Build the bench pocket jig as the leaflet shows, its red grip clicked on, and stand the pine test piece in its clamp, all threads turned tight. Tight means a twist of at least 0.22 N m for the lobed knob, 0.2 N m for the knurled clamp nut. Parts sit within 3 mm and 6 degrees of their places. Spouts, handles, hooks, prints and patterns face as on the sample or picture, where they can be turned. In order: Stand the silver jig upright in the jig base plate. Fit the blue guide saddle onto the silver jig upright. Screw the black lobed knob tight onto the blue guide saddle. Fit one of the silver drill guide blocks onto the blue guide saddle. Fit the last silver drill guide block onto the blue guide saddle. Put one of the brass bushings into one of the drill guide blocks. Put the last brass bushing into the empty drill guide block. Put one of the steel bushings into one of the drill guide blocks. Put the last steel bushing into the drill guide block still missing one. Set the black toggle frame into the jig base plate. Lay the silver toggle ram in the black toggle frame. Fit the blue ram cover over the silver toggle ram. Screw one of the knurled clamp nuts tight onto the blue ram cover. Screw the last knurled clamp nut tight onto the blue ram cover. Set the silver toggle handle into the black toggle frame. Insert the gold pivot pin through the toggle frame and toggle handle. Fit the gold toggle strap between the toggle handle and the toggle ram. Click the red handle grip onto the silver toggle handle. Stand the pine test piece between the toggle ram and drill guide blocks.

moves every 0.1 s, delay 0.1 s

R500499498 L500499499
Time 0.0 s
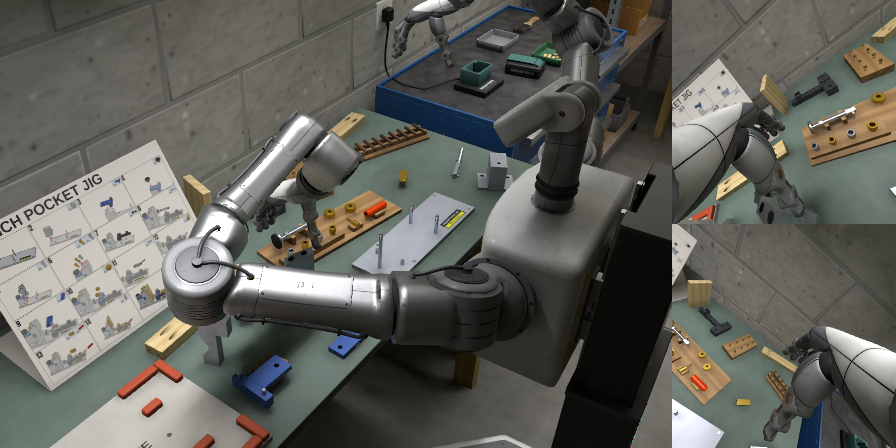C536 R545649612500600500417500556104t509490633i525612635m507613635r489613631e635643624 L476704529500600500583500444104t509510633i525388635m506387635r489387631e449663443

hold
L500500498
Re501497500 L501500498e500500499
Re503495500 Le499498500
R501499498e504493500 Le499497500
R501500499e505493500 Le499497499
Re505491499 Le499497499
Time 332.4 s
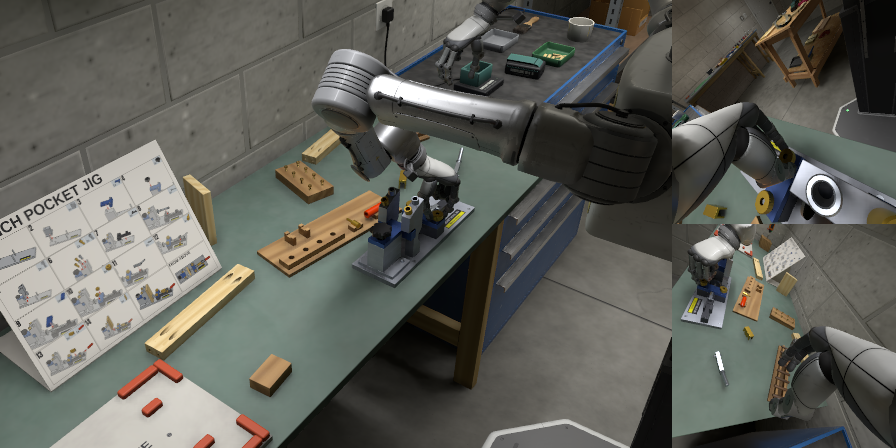C536 R578685668500600500407500464052t513517634i525585636m507585635r489544571e676611643 L553720566500600500405500470009t516467634i516432635m507452568r489453560e504615499

Lt509445464i513553462m499500501
Lt509446465
L501498499500503500500t508447466m500500499
L502498500500517500500t508449466i514557460r500499499
L503498500500532500500t507450467i514559459
L504498500500540500500t507451467i514560458
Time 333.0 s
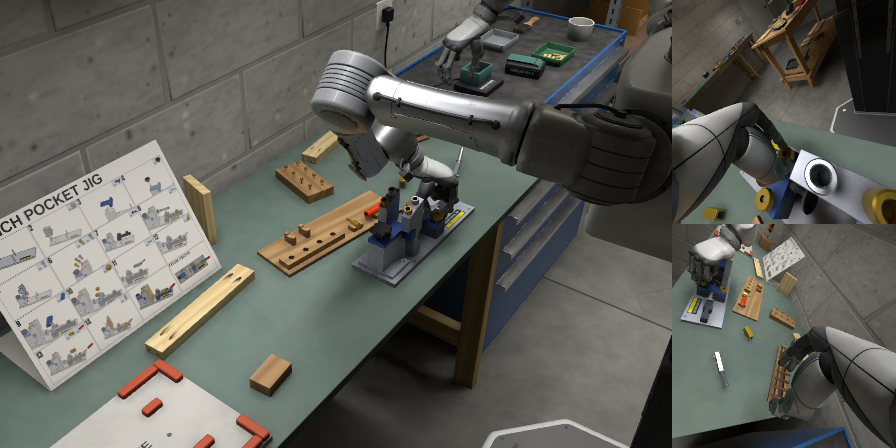C536 R577685668500600500407500464052t513517634i525585636m507585635r489544571e676611643 L552720565500600500402500479005t517461632i516428634m507452568r489454561e505616501

L505498500499543500500t507452467
L505498500499543500500t507452467
L505498499500543501500t507452467
L505498498500543501500t507452468
Re495503502 L506498497499541501500t507453468i515561458e525509527
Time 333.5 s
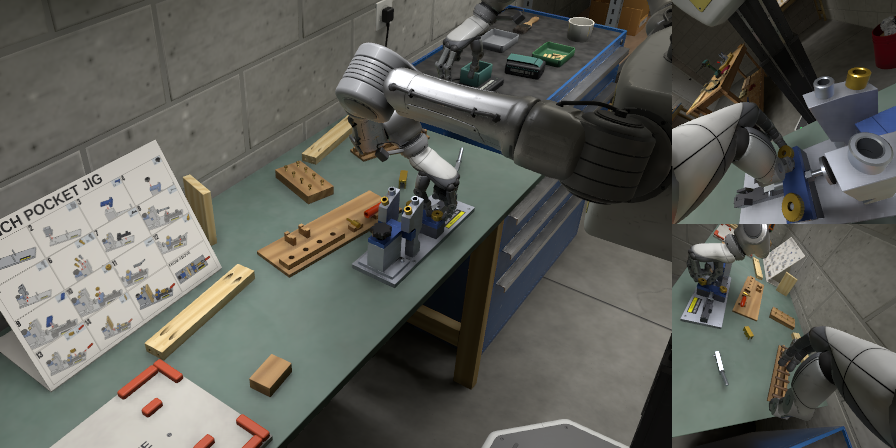C536 R577685668500600500407500464052t513517634i525585636m507585635r489544571e676611643 L552720566500600501414500550005t517460632i516427634m507452568r489453560e516619516

L506497497499527500500t506453468
L505497497499511500500t506453468
Lt508451465i514559461
Lt508451466
L507497498500501500500t505461478i510548476
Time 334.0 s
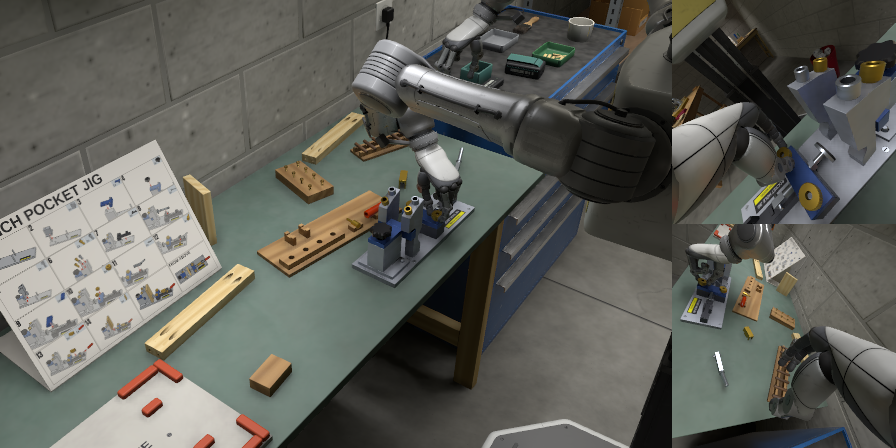C536 R577685668500600500407500464052t513517634i525585636m507585635r489544571e676611643 L552720566500600500438500579004t517460632i516428634m507452568r489453560e522621522

Lt501485494i503518495
Lt500501500i500499500
L506498499
hold
Lt501497499i500498500
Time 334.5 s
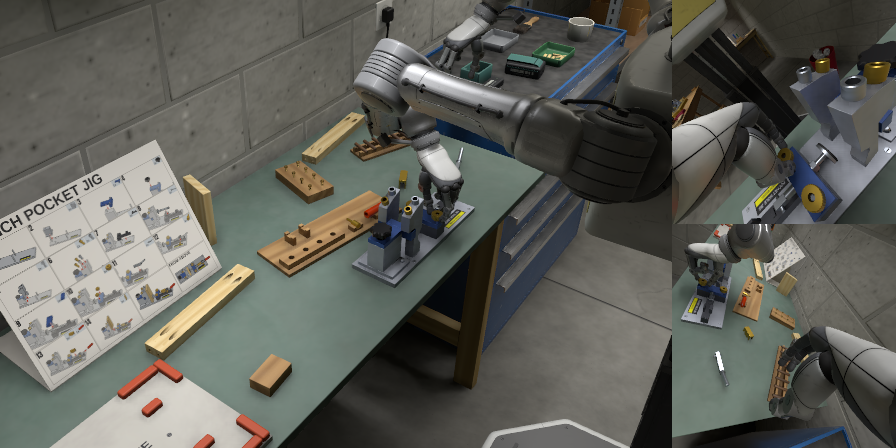C536 R578685668500600500407500464052t513517634i525585636m507585635r489544571e676611643 L552720566500600500439500579009t516465633i516428634m507452568r489453560e522620522

Lt501498498i500497500
Li500497500
hold
Li500501500
Li500502500
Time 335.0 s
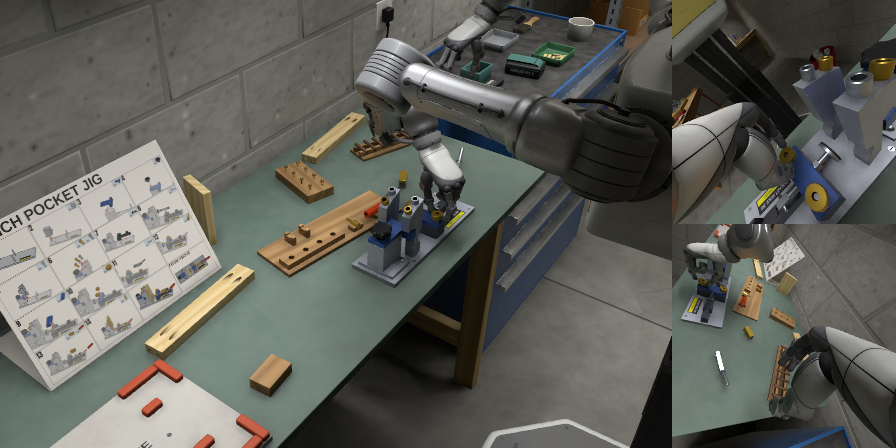C536 R578685668500600500407500464052t513517634i525585636m507585635r489544571e676611643 L553720566500600500439500579013t516467632i516423634m507452568r489453560e522620523

Lt501496498i500503500
Lt501495498
Lt501494498i500503500
Rt500497501i500504501m500495498 Lt501493498
Rt498489501i497513501m499478487 Lt502492497i500503500
Rt497480501i494521500m499465465
Rt496478499i493521498m500472456
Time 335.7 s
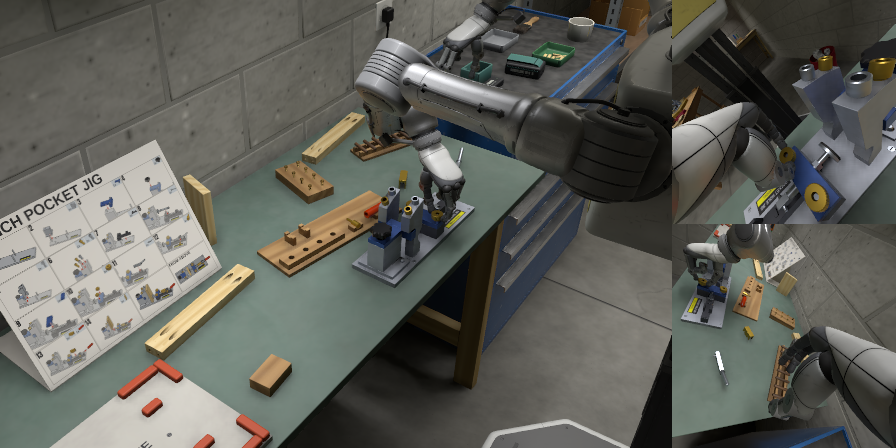C536 R578685668500600500407500464054t512513635i524591637m506575631r489544571e676611643 L553720566500600500439500579011t516466631i516427634m507452568r489453560e522620523

Rt498484498i494513497m501486466 Lt501491497i500503499
Rm501497481
Rm501500491 Lt502490497
Li500503499
R500499497t501504501i500498501 L501497498t502489497i500504499
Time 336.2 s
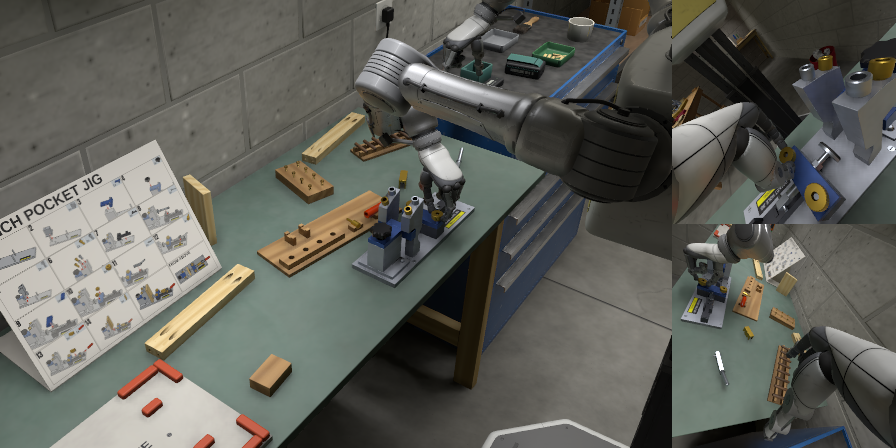C536 R578685668500600500407500464073t509490633i516610635m507547582r489544571e676611643 L553720566500600500439500579010t516466631i516428634m507452568r489453560e522621523

R500503491500503500500t501508501i500495501 L501490497
R500508482500508500500t502510501i500492501 L500481497500498500500t502488497
R501514471501513500500t502510500i500491500 L497473493500489500500
R500520462501517500500t502510500i500490500 L494469489500478500500t499504502i500498501m500501503r500501503
R499526460500519500500t502510500i500491500 L491468486500471500500t497516505i500495502m500500505r500503506
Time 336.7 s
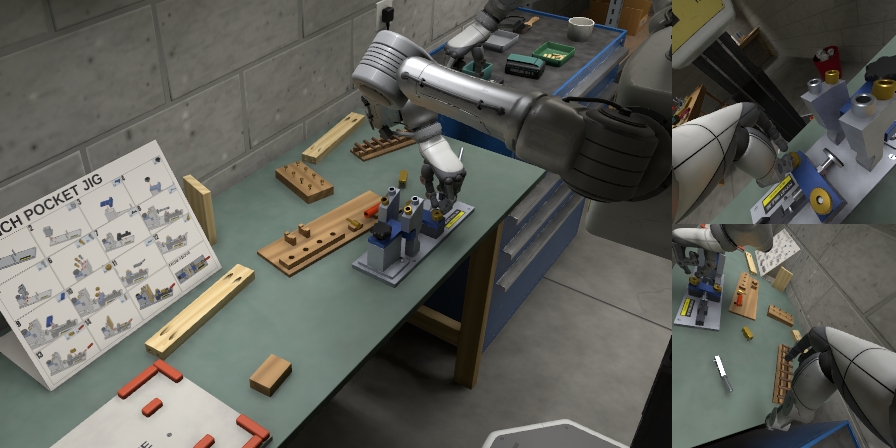C536 R578689662500600501403501474057t510501634i516601636m507547580r489544571e679610642 L553714566500600500434500575000t518455628i517431633m507452568r489453560e520616520

R498531463500520501500t502510500i500491500 L490469486500467500500t497518505i500495502m500503506r500503507
R499537469500520501500t502510500i500491499 L490469486500465499500i500496501m500501507r500502507
R500542473499519501500t502510500i500491499 L490469486500465499500t499506501
R500544479500519501500t502509500i500490500 L489470484500465499500m500499504r500500503
R500543483500518501500t501508500i500490500 L489471483501465499500e483474452
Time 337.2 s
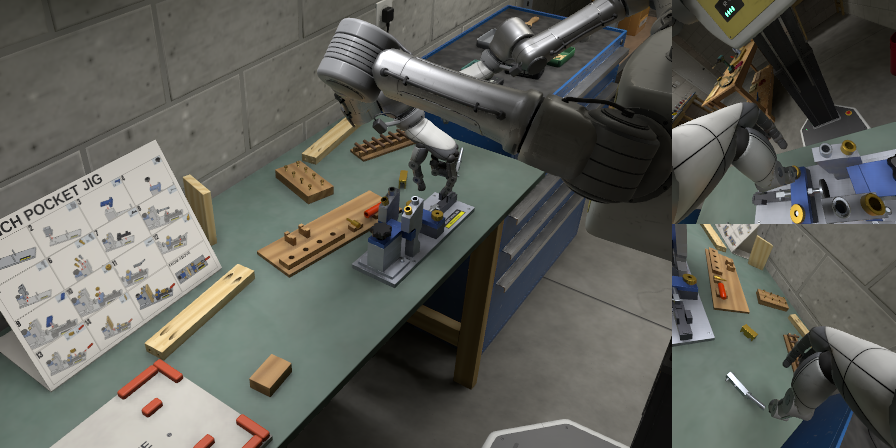C536 R577704646501600500400501505036t513515634i516587635m507547580r489544571e682619642 L548699559500600500406500533017t515473634i517425635m507454576r489457569e506603499

R500533488501515501500t501507500i500489500 L488473481501466500500m500500502r500500501e487474451
R500522492501510501500t501507500i500493500 L487475479500466500500m500499502e490476451
R500510495501505501500t501507500i500495500 L485478478500466499500e493479451
Rt501503500i500496500 L484481476500466499500
R501500499t501503500 L483484475500466500500
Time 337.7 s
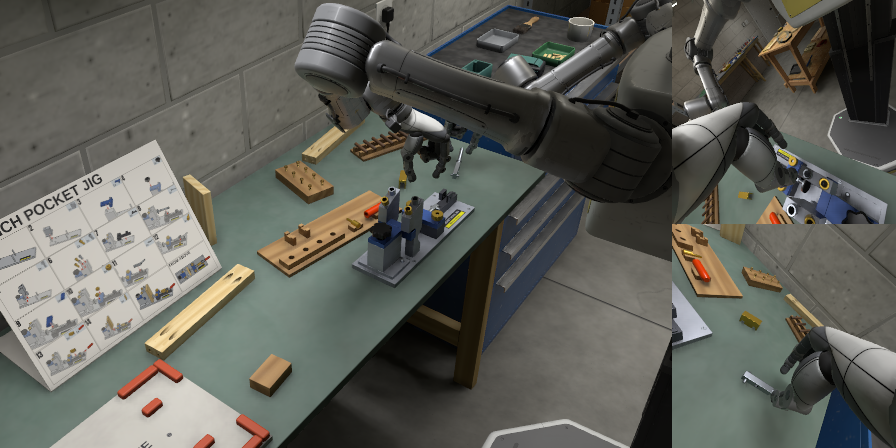C536 R577721640500600500405500530017t515527634i516573635m507547580r489544571e683638641 L542685551499600500404499470020t514474634i517424635m507453580r489457571e500588473

R501499500500500500500t500506499i500493499m499500499r500500499 L482487474500466500500
Rt500501500i500499500m499500500r500499500 L482492473501466500500
Rt500503499i500496499r500499500 L482497473501466500500
Rt500498500i500502500m500500501r500500501 L482503474500466500500
L483508475500467500500
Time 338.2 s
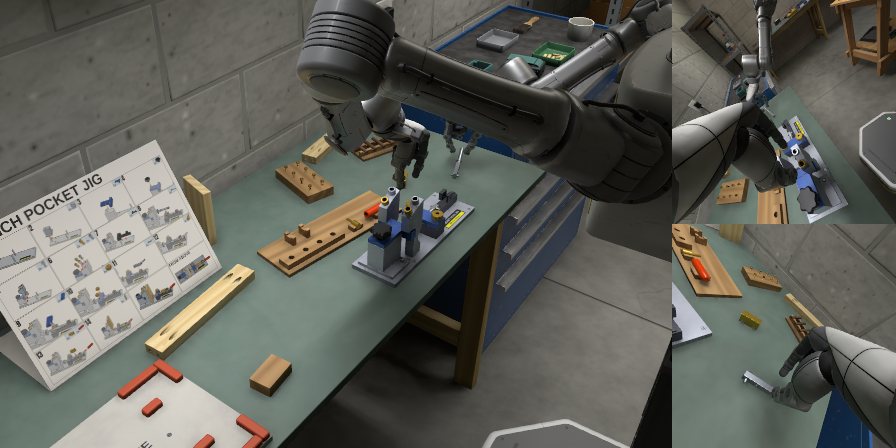C536 R577722640500600500405500530009t516533634i517567635m506547580r489543571e683638640 L532679536500600500445500416020t514474634i517424635m507453580r489457571e502578449

Rt500498501 L486509479500472500500
L489509483500479501500
L491508487500482501500e501500493
L493507488500485500500e499506491
L494506489499488500500e498507490
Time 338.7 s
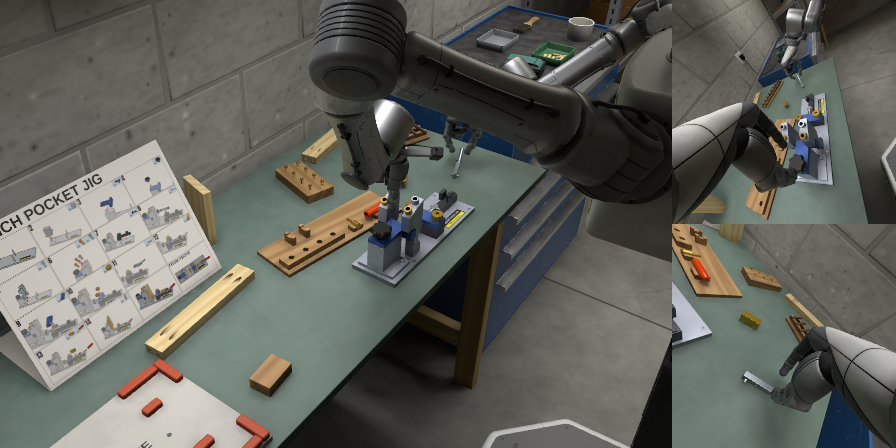C536 R577722640500600500405500530011t515531634i517569635m507547581r489543572e683638641 L525683527500600501490501400020t514474634i517424635m507453580r489457571e505574440

L496504492499493501500
L499501496500497501500
hold
L501499500
hold
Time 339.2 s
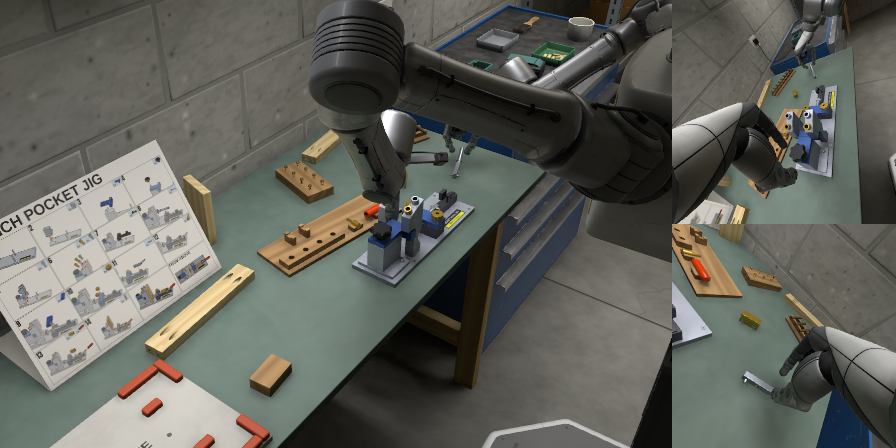C536 R577722640500600500405500530011t515531634i517569635m507547581r489543572e683638641 L523685524500600500503500400020t514474634i517424635m507453580r489457571e504576437

R501504499
R501511499
R501517499501500501500
R500519499
R501518499
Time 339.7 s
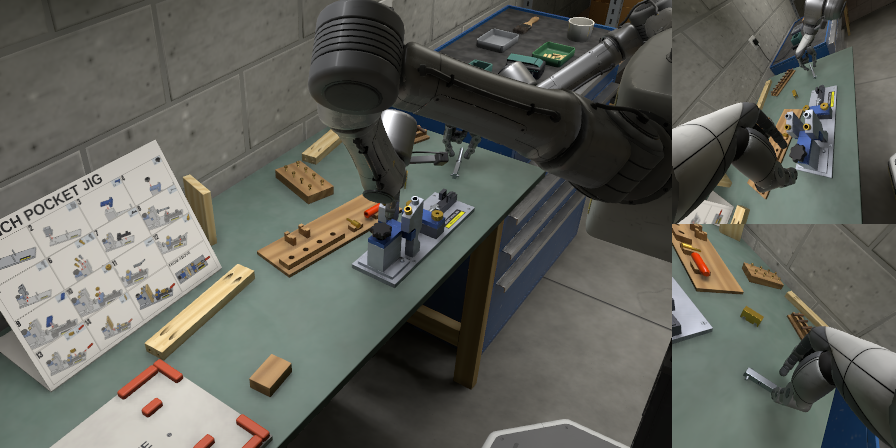C536 R577726640499600500405499530011t515531634i517569635m507547581r489543572e683641640 L523685524500600500502500400020t514474634i517424635m507453580r489457571e504576437

R501515499500500500500
R501510499
hold
hold
hold
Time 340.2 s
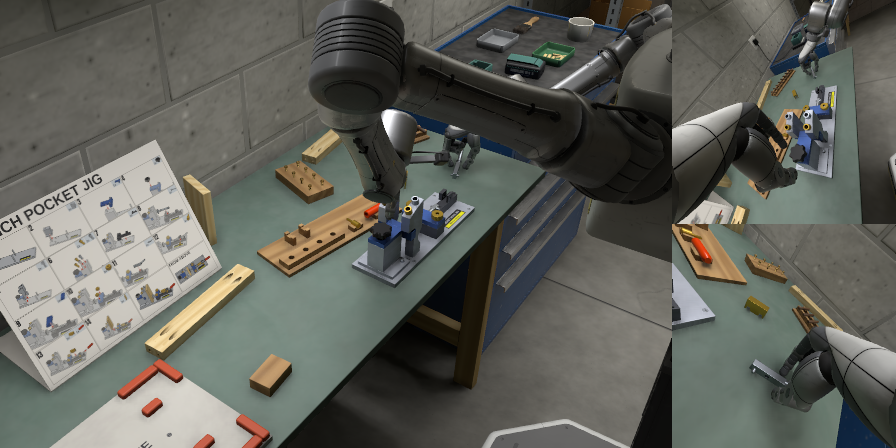C536 R577733640499600500405499530011t515531634i517569635m507547581r489543572e682647639 L523685524500600500502500400020t514474634i517424635m507453580r489457571e504576437

Rt501504500i500499501
Rt501506500i500497501
Ri500496500
Rt501506500i500493500
Rt501505500i501493500
Rt501505500i501494500
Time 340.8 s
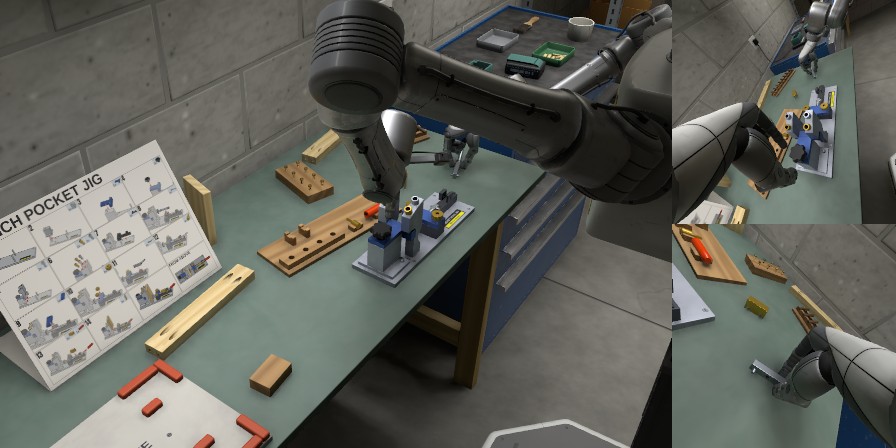C536 R577733640499600500405499530003t516537635i517564636m507547581r489543572e682647639 L523685524500600500502500400020t514474634i517424635m507453580r489457571e504576437

Ri501492499
Rt501507498i501491497m500500499r500500499
Rt501515495i502485494m500500496r500500497
Rt503522491i504480491r500500497
R500497499t503522491m500500497r500500497
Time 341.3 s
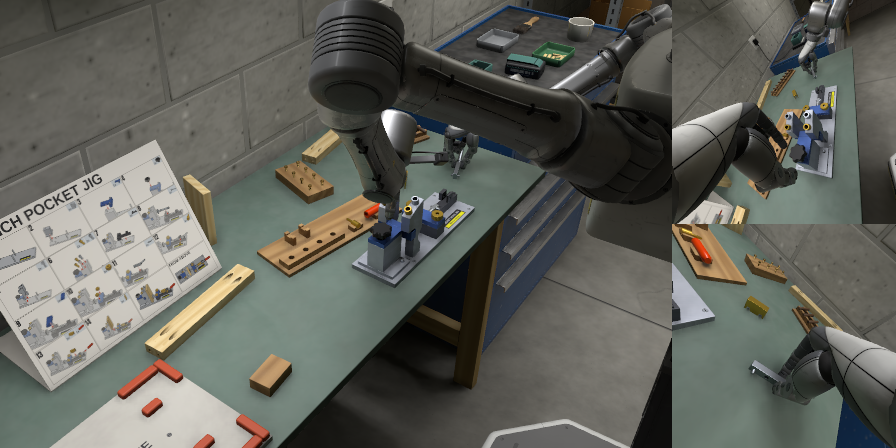C536 R577733640499600500405499530000t517539635i517560636m507547578r489543570e682647639 L523685524500600500502500400020t514474634i517424635m507453580r489457571e504576437

R500491499t502522491i503479491m500500497r500500497
R500485499t502520493i501478491m500500497r500500497
R501481499t502520492m500500497r500500497
R501483499t503520493m500500497r500501497
R500490498
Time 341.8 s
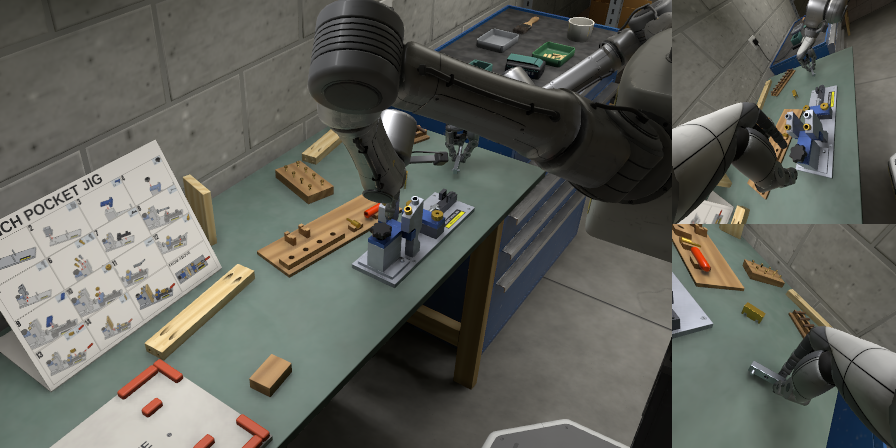C536 R577727640499600501405499530000t517540634i517560636m507548573r489543565e683643640 L523685524500600500502500400020t514474634i517424635m507453580r489457571e504576437

Rt503521492m500500497r500501497
hold
Rt503521492m500500497r500501498
R500496496
R499491490500502501500t503521492m500501498r500501499
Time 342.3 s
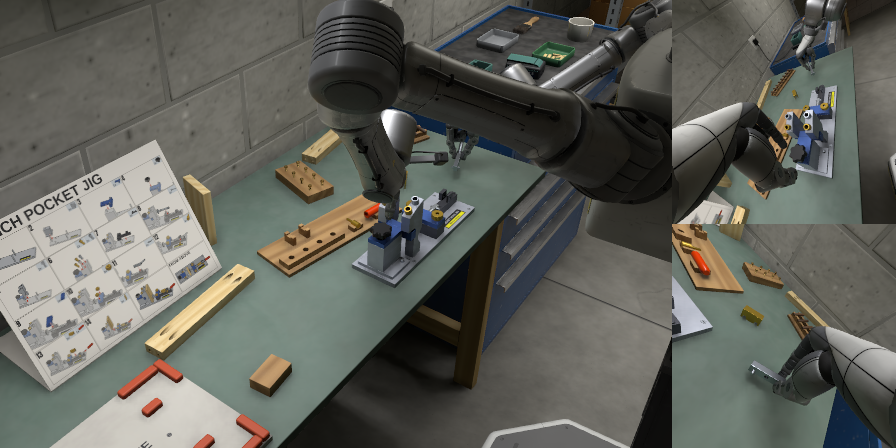C536 R577726640499600500405499530000t517540634i517560636m507548569r489545561e683642640 L523685524500600500502500400020t514474634i517424635m507453580r489457571e504576437

R496484481499505501500
R493476469499508502500e495502501
R490473458499510502500
R489476452499511502500
R488483448499511502500
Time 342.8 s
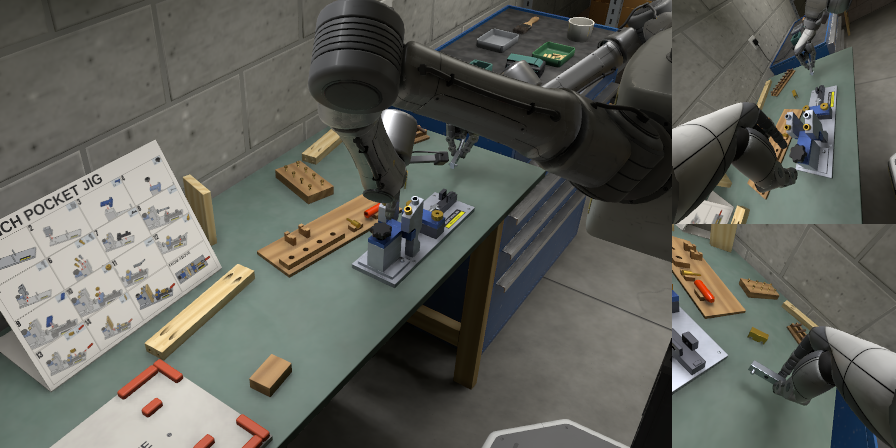C536 R573716626496600499409497542000t517540634i517560636m507549568r489546561e682643640 L523685524500600500502500400020t514474634i517424635m507453580r489457571e504576437

R487491447499510502500
R488499449498510502500
R489504456498509502500e468540489
R492508465499507501500
R495510477499504501500
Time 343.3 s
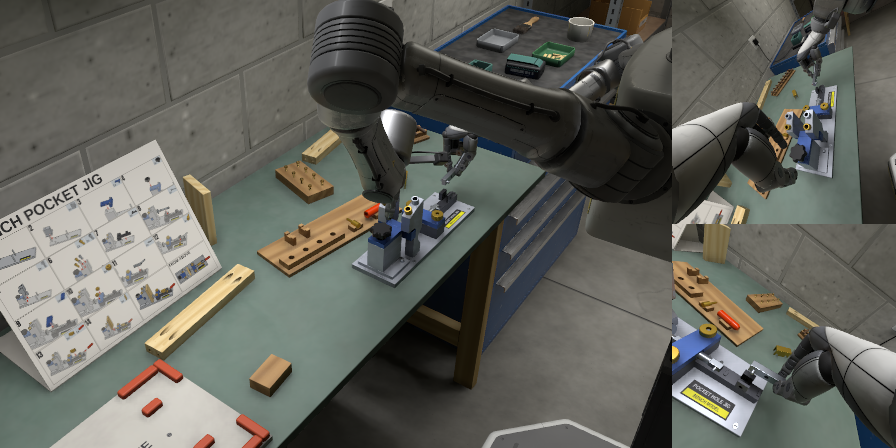C536 R567714601492600498419494558000t517540634i517560636m507549568r489546561e668663636 L523685524500600500502500400020t514474634i517424635m507453580r489457571e504576437

R498510487
R500505494
R501501498500500500500
hold
hold
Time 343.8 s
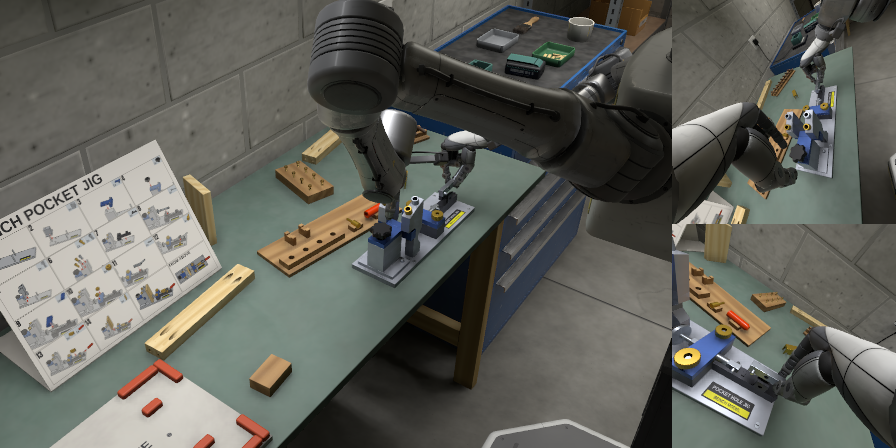C536 R566718596491600497420494560000t517540634i517560636m507549568r489546561e664670633 L523685524500600500502500400020t514474634i517424635m507453580r489457571e504576437

R501499500501501501500
R502500500
R502503500
R501505500500500501500
R501506500
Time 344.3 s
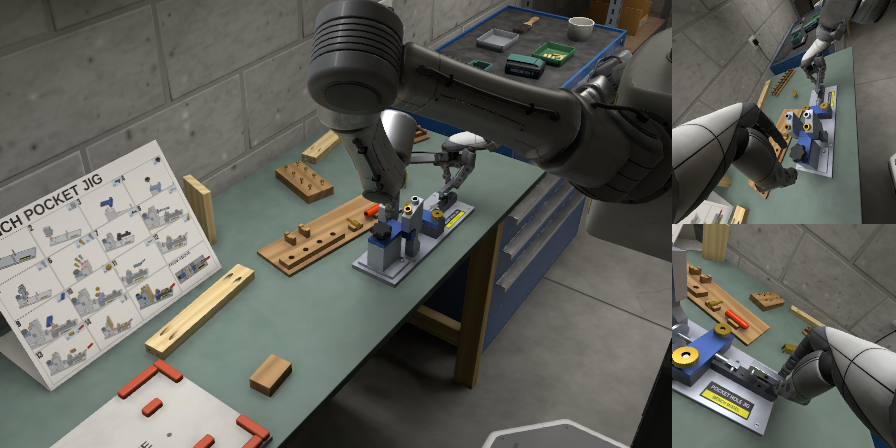C536 R566719596490599498421493561000t517540634i517560636m507549568r489546561e664671632 L523685524500600500502500400020t514474634i517424635m507453580r489457571e504576437

R501505500
R501503500
hold
hold
hold
R501501499
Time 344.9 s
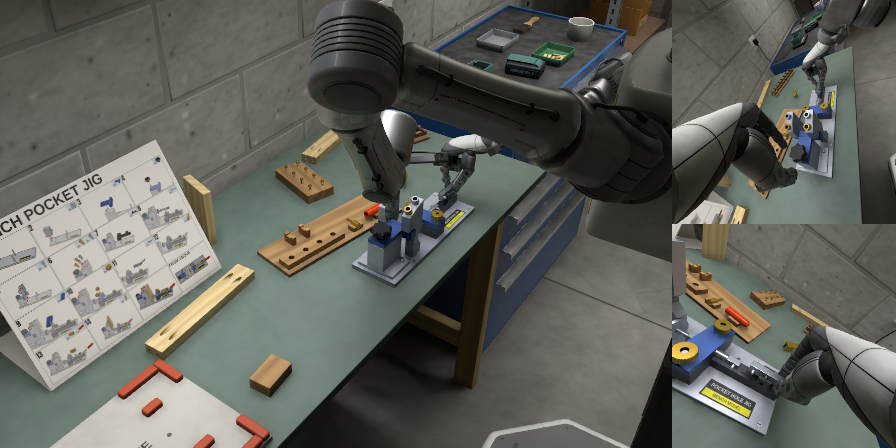C536 R566721597489599498421493561000t517540634i517560636m507549568r489546561e666672631 L523685524500600500502500400020t514474634i517424635m507453580r489457571e504576437

R500503499
R500505498499500499500
R501505498
R501505499
R501504500
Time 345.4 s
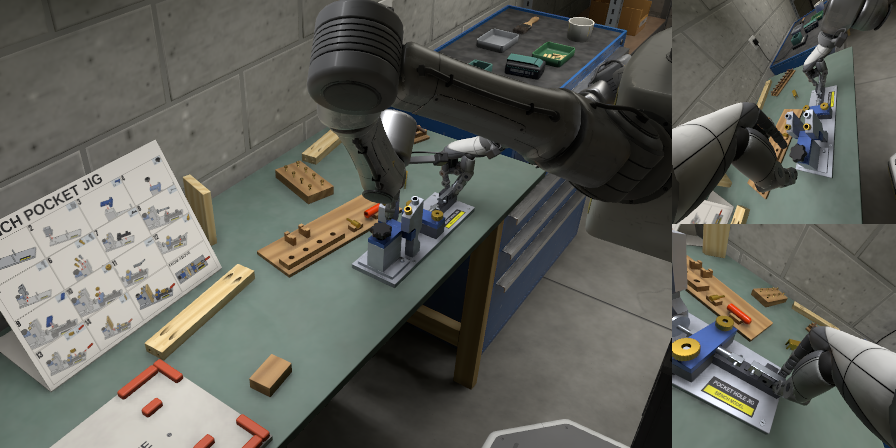C536 R566723596490600497421494561000t517540634i517560636m507549568r489546561e665673631 L523685524500600500502500400020t514474634i517424635m507453580r489457571e504576437

hold
R501500499
hold
hold
R500495499
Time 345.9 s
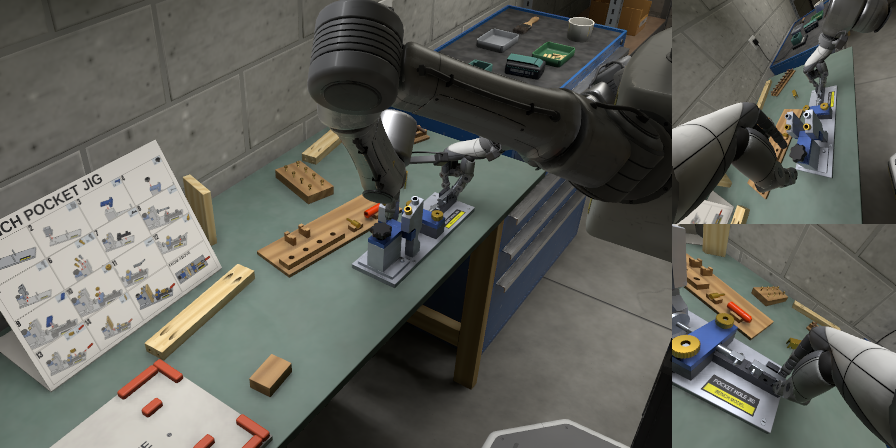C536 R566724596490599497421494561000t517540634i517560636m507549568r489546561e666674630 L523685524500600500502500400020t514474634i517424635m507453580r489457571e504576437

R501490499e495494504
R501487500
R501487500
R500487499
R501489499
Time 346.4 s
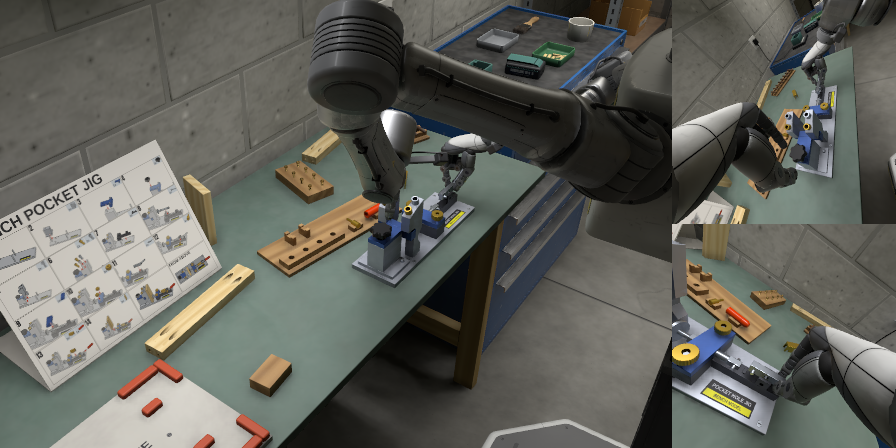C536 R566720596490599497421494561000t517540634i517560636m507549568r489546561e665671632 L523685524500600500502500400020t514474634i517424635m507453580r489457571e504576437

R501493499
hold
hold
hold
R501502500501501501500
R501505500
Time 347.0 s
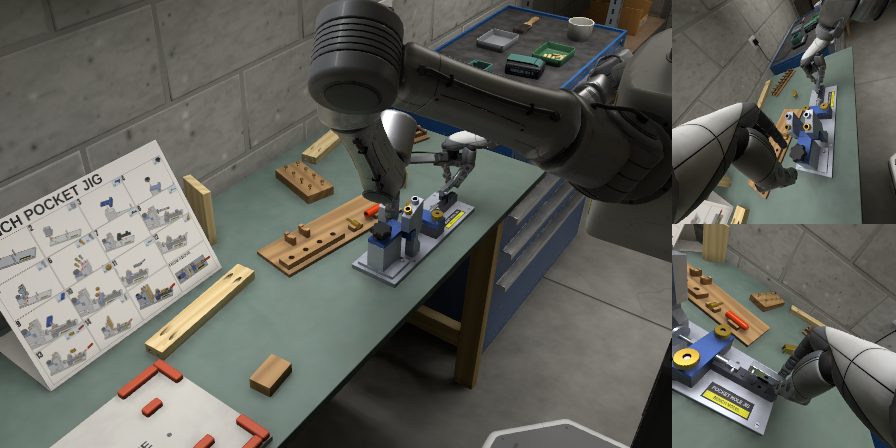C536 R566718596490599497421494561000t517540634i517560636m507549568r489546561e664671633 L523685524500600500502500400020t514474634i517424635m507453580r489457571e504576437

R501507500
R500506500
R500503499
R501500499
hold
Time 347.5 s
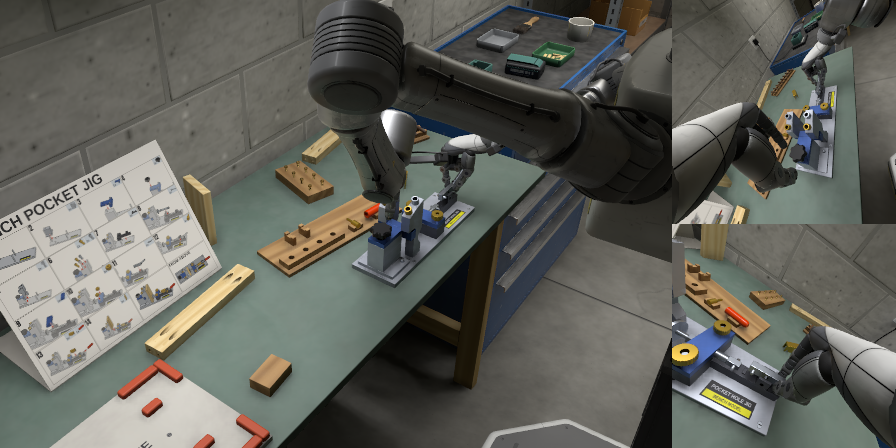C536 R566721596490599498422493562000t517540634i517560636m507549568r489546561e665673631 L523685524500600500502500400020t514474634i517424635m507453580r489457571e504576437

hold
R501501499
R501504499
R501505499
R501505499
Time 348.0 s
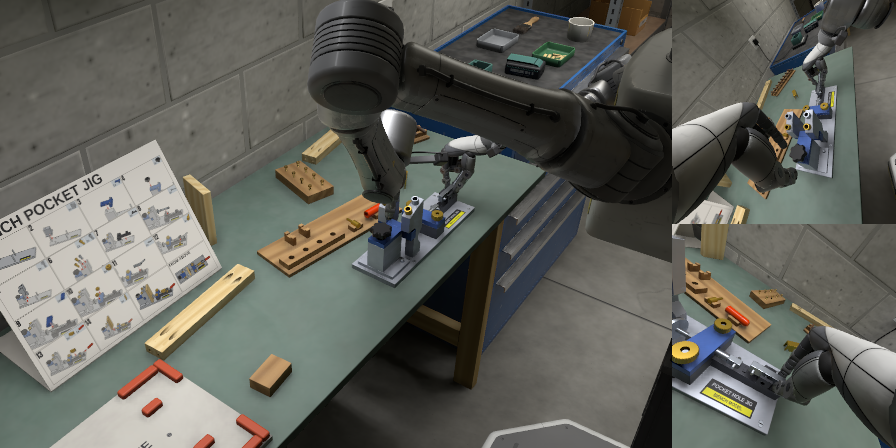C536 R566722596490599498422493562000t517540634i517560636m507549568r489546561e665673631 L523685524500600500502500400020t514474634i517424635m507453580r489457571e504576437

R501505499
R501504499
R501502499
hold
hold
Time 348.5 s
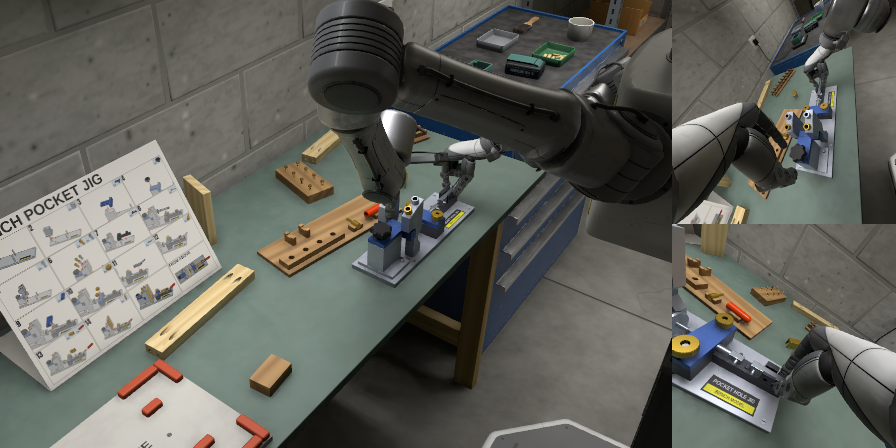C536 R566724596490599498422493562000t517540634i517560636m507549568r489546561e666674630 L523685524500600500502500400020t514474634i517424635m507453580r489457571e504576437

hold
R500499500t502511497i502489496 L497499492500498500500
Rt500501500i500499500 L491500484500496500500e502505479
Rt500499500i500501500 L483499472500494500500e505511460
R501498498 L476499463500492500500e510515447
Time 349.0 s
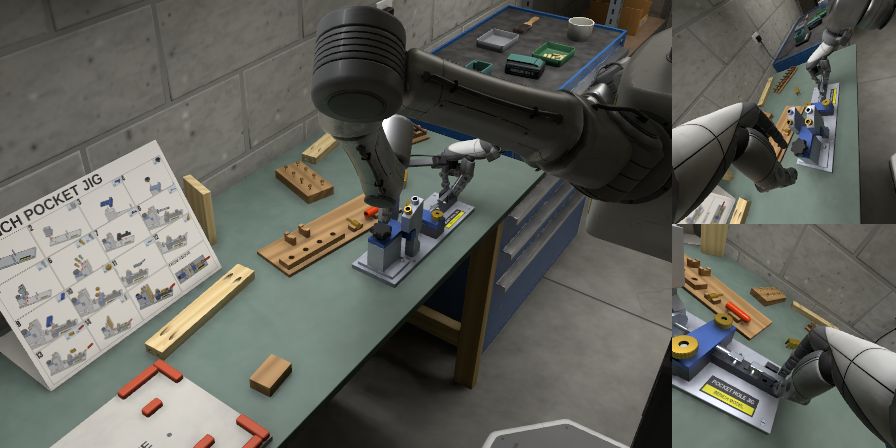C536 R566724597489599498422493562000t517539635i517562637m507549568r489546561e666674630 L520685520500600500506500400020t514474634i517424635m507453580r489457571e505576433

R502491498t500499499i500500499e497494504 L473499457500490500500e516516442
R502483499i500501500e496491506 L472500456500490500500e521515445
R499476499501498500500t499496499i499505499m500500501r500500501e493488508 L472500456499490500500e524513449
R496474497501496500500t499493500i499508499m500501504r500498505e489486509 L472499457499490501500e526512454
R487478493501489499500m500499507r500499506e484486509 L473499459499490501500e526511460
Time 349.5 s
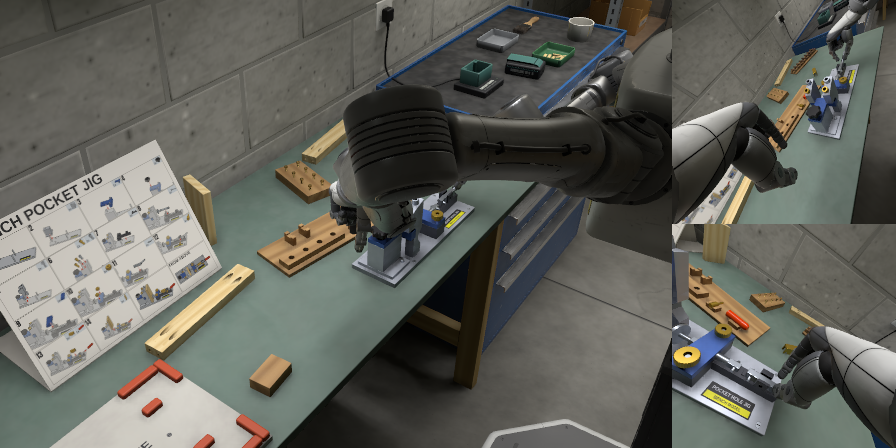C536 R565717596489599499420492560005t516536634i517565636m507549569r489546561e665671632 L505685498501600500523500403020t514474634i517424635m507453580r489457571e514584403

R478486489502482499500t499497500m500496506r500499506e478486508 L475499462499490501500e524510467
R468491484502475499500m500498505r500499505 L480499470499493500500e518508476
R462493481503471498500m500499504r500499504 L487499481499495500500
R459495480503468498500m500501504 L494499491
R459499479502467498500
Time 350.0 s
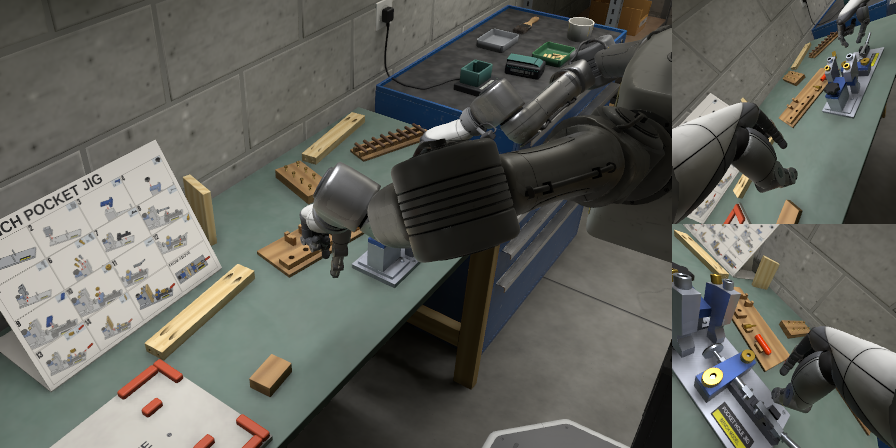C536 R550711588493600500403493524011t515531634i517570635m507546578r489543570e652663637 L495685482501600500536500407020t514474634i517424635m507453580r489457571e526589387

R459502479501467499500r500500501 L501499500500500501500
R459505479501467499500
R460508479501466498500m500500501
R461512480501467498500
R464514482500470499500e446469489
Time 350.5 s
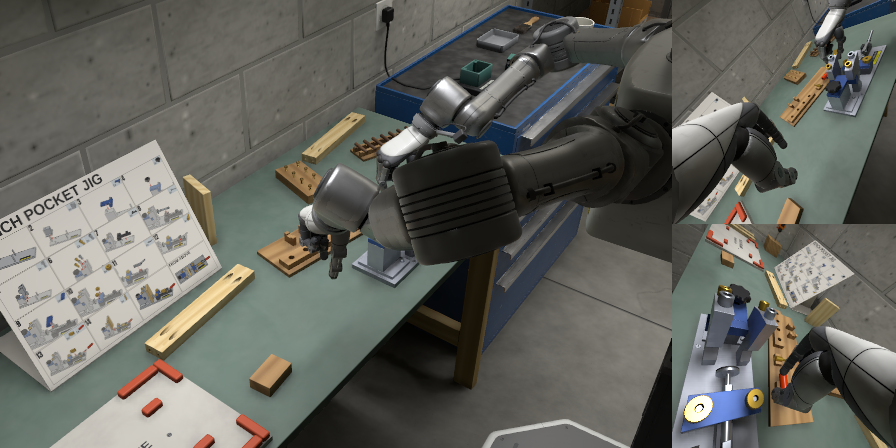C536 R529714577498600500407498464011t515531634i517570635m507547580r489543571e628652637 L494685482500600500536500407020t514474634i517424635m507453580r489457571e526590386

R468515484500473499500e447469485
R477511489500480499500e459477485
R486506493500487500500e473486488
R495502497 L503498500
R500500499500498500500
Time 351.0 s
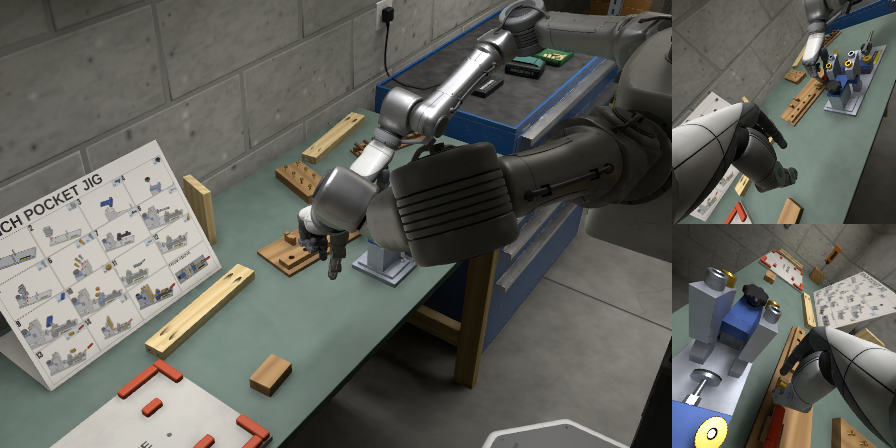C536 R516720571500600501426500433011t515531634i517570635m507547580r489543571e606639631 L494686482500600500536500407020t514474634i517424635m507453580r489457571e526590386

hold
R501499500
R501501500
R501508500
R502515501
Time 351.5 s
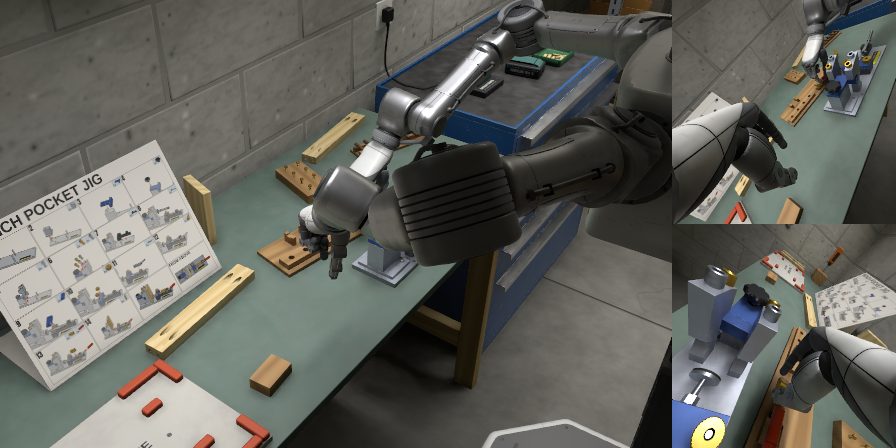C536 R516721571500600500427500432011t515531634i517570635m507547580r489543571e604639630 L494685482500600500536500407020t514474634i517424635m507453580r489457571e526590386

R502517501
R501516502499500500500
R498509504
R496503505
R496499506
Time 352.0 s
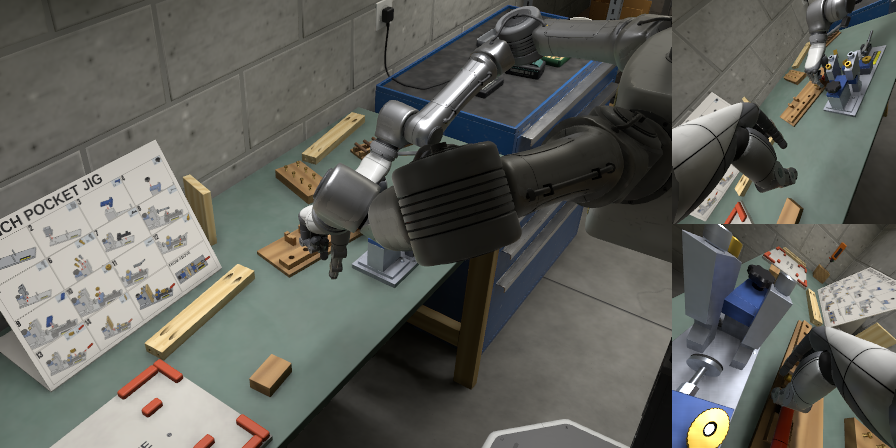C536 R515728572500600500427500432011t515531634i517570635m507547580r489543571e604643628 L494685482500600500536500407020t514474634i517424635m507453580r489457571e526590386

R496499506
R496498507
R496498506
R497495505
R498493504
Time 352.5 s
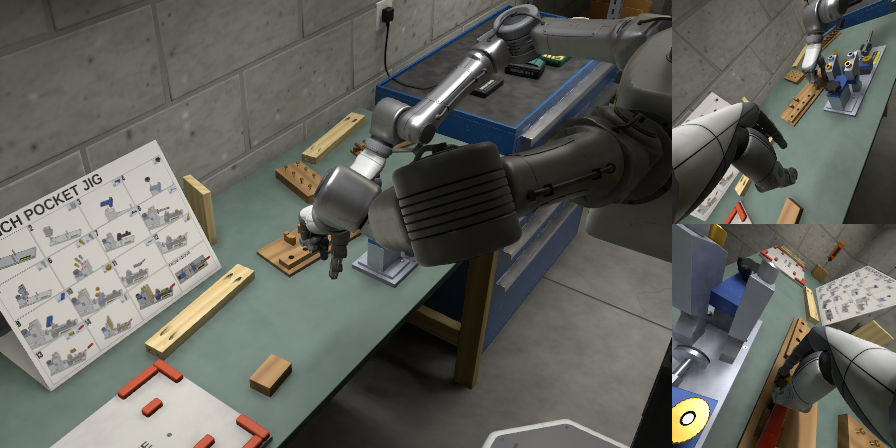C536 R512728575500600500427500432011t515532634i517570635m507547580r489543571e602642628 L494685482500600500536500407020t514474634i517424635m507453580r489457571e526590386

R496490502
R492490500t500500501
R488495499
R486500499
R491501499
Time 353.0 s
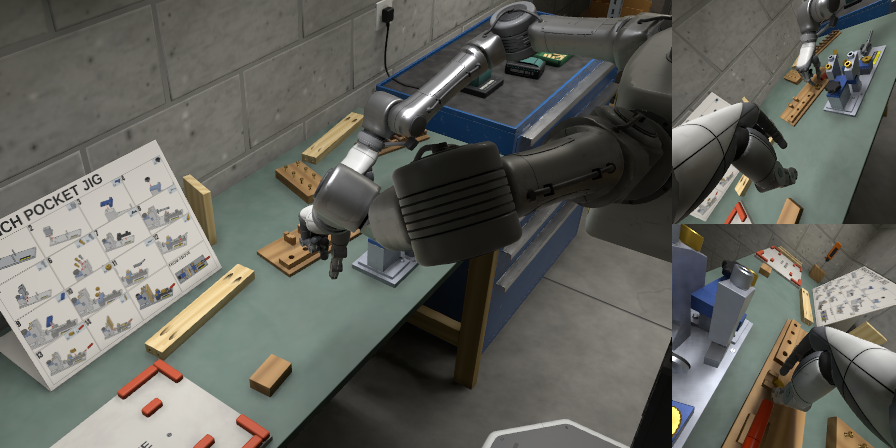C536 R507725576500600500427500432011t515531635i517570635m507547580r489543571e600640626 L495685482500600500536500407020t514474634i517424635m507453580r489457571e526590386

hold
hold
R502499501
hold
hold
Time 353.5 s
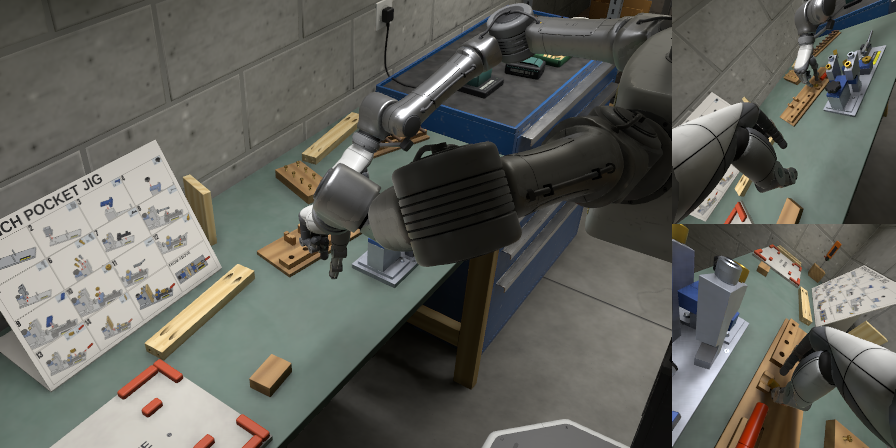C536 R505725576500600500427500432011t515531635i517570635m507547580r489543571e598641625 L495685482500600500536500407020t514474634i517424635m507453580r489457571e526590386

hold
hold
hold
R503499501
hold
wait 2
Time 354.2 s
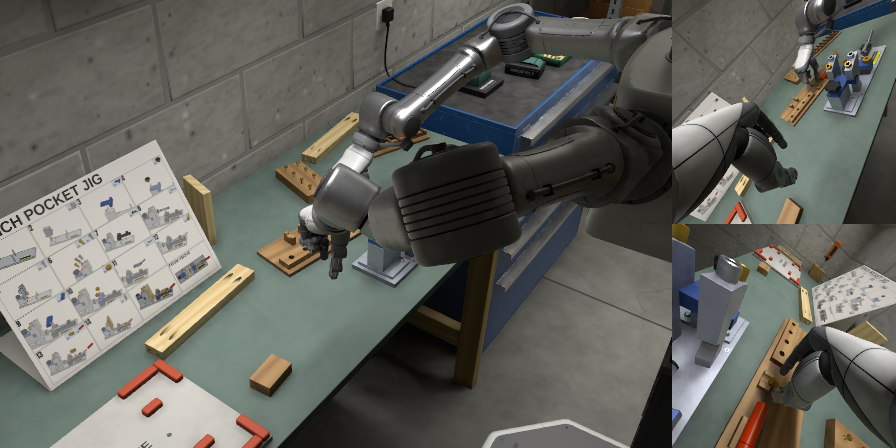C536 R505725576500600500427500432011t515531635i517570635m507547580r489543571e598641625 L494685482500600500536500407020t514474634i517424635m507453580r489457571e526590386

R502504500501503500500
R502509499501506501500e499505498
R503512498500505501500e500507498
R502510498500503501500
R502507499t500500499
